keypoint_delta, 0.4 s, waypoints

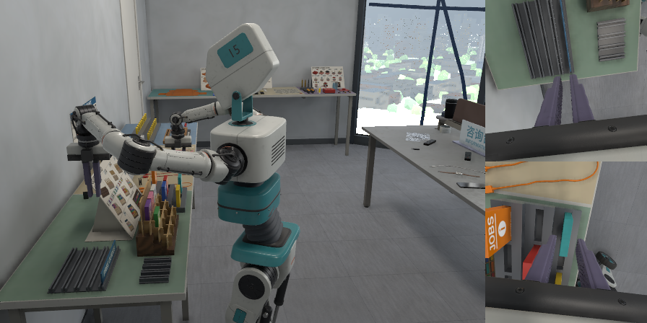R -320 720 2110, 0 100 0, 100 0 8, 34. L -487 541 1347, -1 100 1, 100 1 8, 14. Base. Camera 864, 0 31 95, 100 0 0

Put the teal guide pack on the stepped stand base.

R499533500501500498501499499 L500500500 B500500500
